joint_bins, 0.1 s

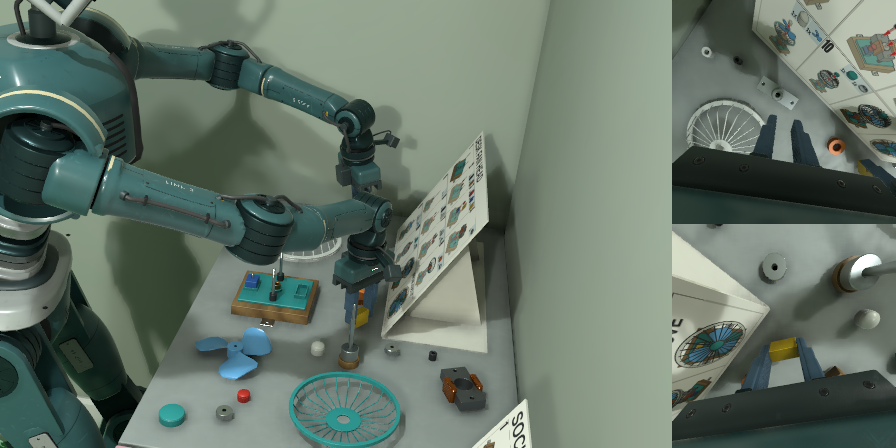R joints 70 1 -91 48 -104 76 -77, 547 -8 29, 0 0 -100, -80 -60 0, 35. L joints 77 37 -87 75 -107 77 -125, 584 239 112, 17 5 -98, 25 -97 0, 22. Torso joints 443. Base. Camera 274 -1269 882, 15 87 -46, 99 -13 8

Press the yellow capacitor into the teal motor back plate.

131 131 127 144 128 132 126 0 128 128 128 128 128 128 128 50 128 128 128 128
